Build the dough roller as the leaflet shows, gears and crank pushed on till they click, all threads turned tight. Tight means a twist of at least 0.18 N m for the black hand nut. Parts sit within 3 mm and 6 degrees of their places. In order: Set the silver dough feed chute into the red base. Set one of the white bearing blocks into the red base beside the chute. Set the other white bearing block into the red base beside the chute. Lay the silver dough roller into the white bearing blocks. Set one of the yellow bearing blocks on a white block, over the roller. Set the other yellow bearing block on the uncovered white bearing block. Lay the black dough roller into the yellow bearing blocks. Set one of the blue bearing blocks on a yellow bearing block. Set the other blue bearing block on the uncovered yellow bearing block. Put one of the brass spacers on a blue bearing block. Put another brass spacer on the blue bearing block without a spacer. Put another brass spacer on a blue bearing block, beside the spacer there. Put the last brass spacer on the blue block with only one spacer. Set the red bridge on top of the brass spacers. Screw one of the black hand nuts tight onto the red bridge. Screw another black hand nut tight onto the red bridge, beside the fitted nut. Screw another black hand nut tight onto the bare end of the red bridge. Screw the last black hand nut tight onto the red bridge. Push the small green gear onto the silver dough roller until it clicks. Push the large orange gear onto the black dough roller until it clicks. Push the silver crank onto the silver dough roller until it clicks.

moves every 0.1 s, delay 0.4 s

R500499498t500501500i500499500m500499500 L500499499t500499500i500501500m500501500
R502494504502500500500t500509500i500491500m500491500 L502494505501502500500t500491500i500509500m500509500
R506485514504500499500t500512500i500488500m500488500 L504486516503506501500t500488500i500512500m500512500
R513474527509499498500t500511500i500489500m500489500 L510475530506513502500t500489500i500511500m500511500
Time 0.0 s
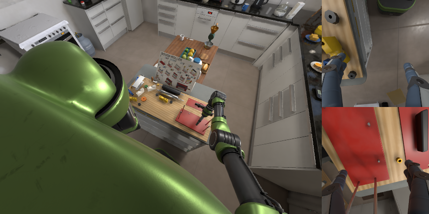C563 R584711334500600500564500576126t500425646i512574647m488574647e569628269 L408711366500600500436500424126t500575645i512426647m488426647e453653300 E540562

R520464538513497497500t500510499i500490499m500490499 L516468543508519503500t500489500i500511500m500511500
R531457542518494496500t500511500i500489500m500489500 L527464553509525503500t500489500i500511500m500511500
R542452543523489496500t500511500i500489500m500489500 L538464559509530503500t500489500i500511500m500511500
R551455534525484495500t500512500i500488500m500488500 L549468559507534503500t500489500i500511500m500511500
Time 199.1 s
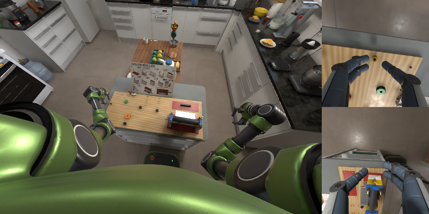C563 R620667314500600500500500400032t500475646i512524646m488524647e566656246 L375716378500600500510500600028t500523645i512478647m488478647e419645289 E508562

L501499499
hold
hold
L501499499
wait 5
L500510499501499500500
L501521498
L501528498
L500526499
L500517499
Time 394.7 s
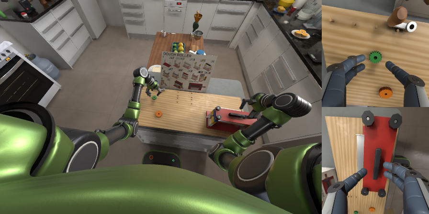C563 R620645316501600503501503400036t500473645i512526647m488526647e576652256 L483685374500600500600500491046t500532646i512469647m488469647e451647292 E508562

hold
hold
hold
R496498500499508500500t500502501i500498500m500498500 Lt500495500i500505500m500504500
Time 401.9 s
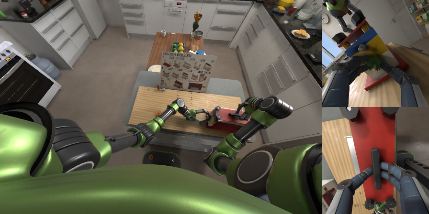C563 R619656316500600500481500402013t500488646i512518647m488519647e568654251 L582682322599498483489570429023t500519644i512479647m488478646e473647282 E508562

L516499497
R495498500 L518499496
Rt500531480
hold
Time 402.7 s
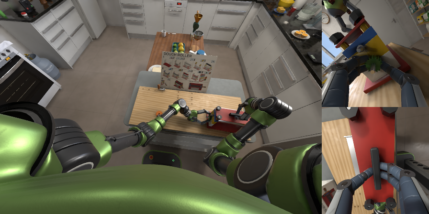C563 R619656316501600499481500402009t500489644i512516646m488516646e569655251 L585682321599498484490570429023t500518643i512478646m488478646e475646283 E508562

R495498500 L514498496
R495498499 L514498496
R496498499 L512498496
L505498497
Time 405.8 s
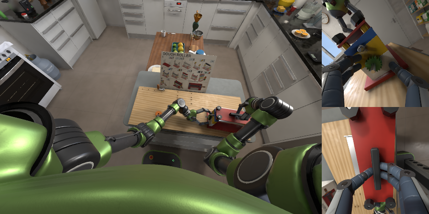C563 R619656316500600500481500402009t500489644i512516646m488515646e568654251 L582682321599498483489570430061t500540646i512461647m488461647e472647282 E508562

L448492517517510505500
L447489521526515508500
L446487524533520511500
L444488524536522514500
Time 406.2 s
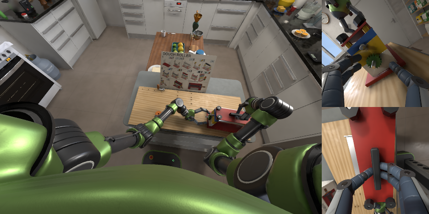C563 R619656316500600500481500402009t500489644i512516646m488515646e567654251 L578682322599499483489570430062t500540645i512461647m488461647e469648281 E508562

L440490523536523516500
L437492520535522517500
L434495517535522517500
L433497514535520517500
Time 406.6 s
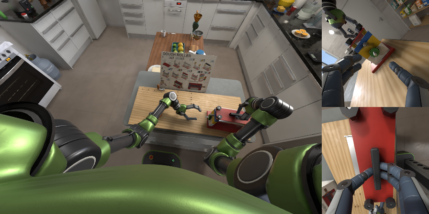C563 R619656316500600500481500402009t500489644i512516646m488516646e568654251 L560680329595512470474584453062t500540645i512461647m488461647e464649282 E508562

L433498511535520518500
L434499508533520520500
L436500505529519523500
L439502502525518526500
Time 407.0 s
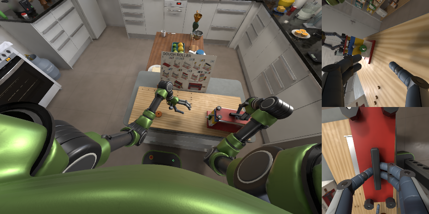C563 R619656316500600500481500402009t500489644i512516646m488516646e568654251 L540678336580544459451587499062t500540645i512461647m488461647e461649283 E508562

L444502498523517528500
L450502494524516529500
L458502490524514529500
L466502487523512528500
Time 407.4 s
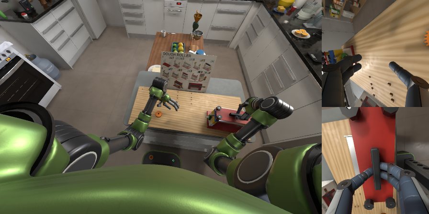C563 R619656316500600500481500402009t500489644i512516646m488515646e568654251 L517679340558575466439566543062t500540645i512461647m488461647e457652278 E508562

L476504488518509524500
L485509490513507516500
L492510494507504509500
L496508497
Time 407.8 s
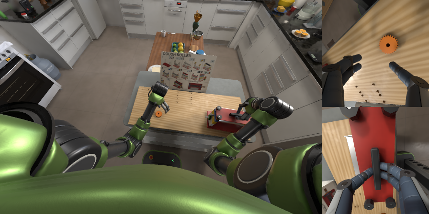C563 R619656316500600500481500402009t500489644i512516646m488515646e568654251 L499680339524595483433529568062t500540645i512461647m488461647e454655268 E508562

hold
hold
hold
L498499499
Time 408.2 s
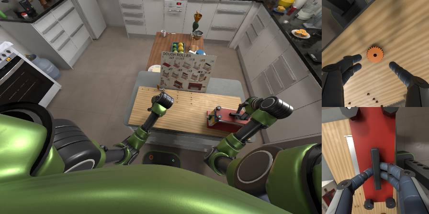C563 R619656316500600500481500402009t500489644i512516646m488515646e568654251 L493682336501600499436501577062t500540645i512461647m488461647e451656260 E508562

hold
hold
L497500499
hold
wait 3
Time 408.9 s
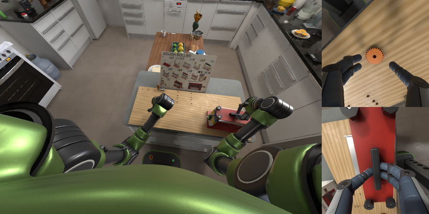C563 R619656316500600500481500402009t500489644i512516646m488515646e568654251 L492683336500600500436500577062t500540645i512461647m488461647e451656260 E508562

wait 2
L498510499
L499521499
L499528499
L499526499
L498517499
hold
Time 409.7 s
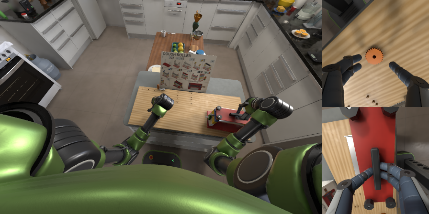C563 R619656316500600500481500402009t500489644i512516646m488516646e568654251 L492684336500600500436500577062t500540645i512461647m488461647e451656259 E508562

hold
L498500499
hold
Lt500496500i500504500m500504500
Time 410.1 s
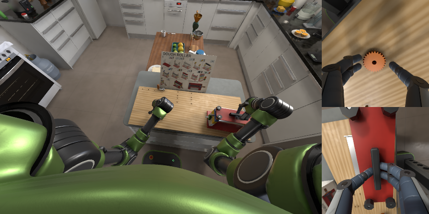C563 R619656316500600500481500402009t500489644i512516646m488516646e568654251 L492693336500600500436500577062t500540645i512461647m488461647e449656258 E508562

Lt500495500i500505500m500505500
L498500499t500495500i500505500m500505500
Lt500495500i500505500m500505500
Lt500495500i500505500m500505500
Lt500495500i500505500m500505500
Lt500495500i500505500m500505500
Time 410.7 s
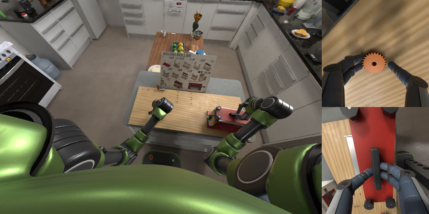C563 R619656316500600500481500402009t500489644i512516646m488515646e568654251 L492693336500600500436500577055t500537645i512464647m488464647e449656257 E508562

Lt500498500i500505500m500505500
Lt500497499i500503499m500503499
Lt500489497i500507498m500508498
L499498499t500482495i500512497m500512497
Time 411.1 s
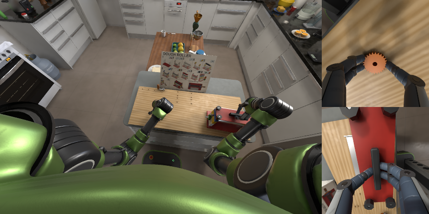C563 R619656316500600500481500402009t500489644i512516646m488516646e568654251 L492694336500600500436500577045t500531646i512470647m488469647e449656257 E508562

L500489499499499499500t500481494i500514496m500514496
L502480499498498497500i500515496m500515496
L511480499492494489500t500482495
L520485499485491482500
L532490498479487476500
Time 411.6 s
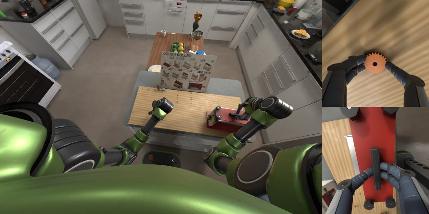C563 R619656316500600500481500402009t500489644i512516646m488516646e568654251 L493694336500600500436500577042t500530645i512471646m488471647e449656257 E508562

L540491498477485473500
L548491496476483472500
L553490496476482473500
L558489495475481474500
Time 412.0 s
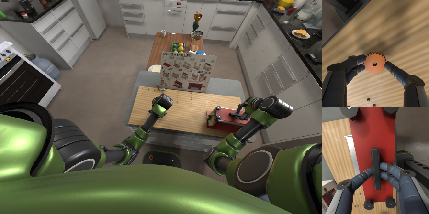C563 R619656316500600500481500402009t500489644i512516646m488515646e568654251 L496688336511599492433513573041t500529645i512471646m488471647e452656261 E508562

L561489494474480475500
L563489494470479478500
L563490494467479481500
L562490494465479482500
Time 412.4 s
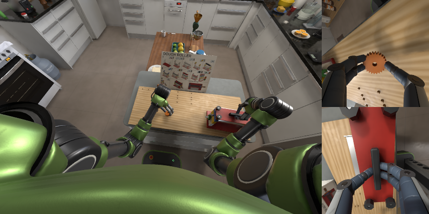C563 R619656316500600500481500402009t500489644i512516646m488516646e568654251 L513685334544585472431552551041t500529645i512471646m488471647e457654271 E508562

L561491493465478482500
L558491493464477483500
L554492493464478484500
L547493493463479485500
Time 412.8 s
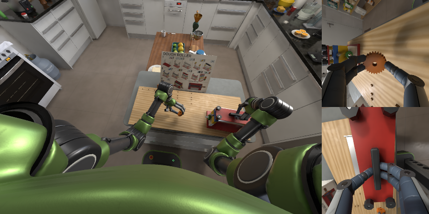C563 R619656316500600500481500402009t500489644i512516646m488516646e568654251 L535681332571559461441580512041t500529645i512471646m488471647e461651279 E508562

L540495494464480487500
L528496495470483489500
L518498496477487492500
L508500497487492495500
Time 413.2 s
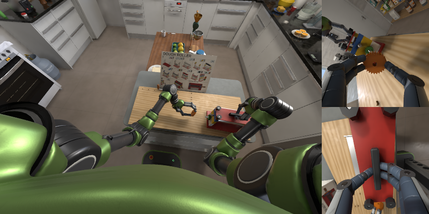C563 R619656316500600500481500402009t500489644i512516646m488516646e568654251 L556677330590526464461585464041t500529645i512471646m488471647e466648284 E508562

L503500498
hold
L499499499500500500500
hold
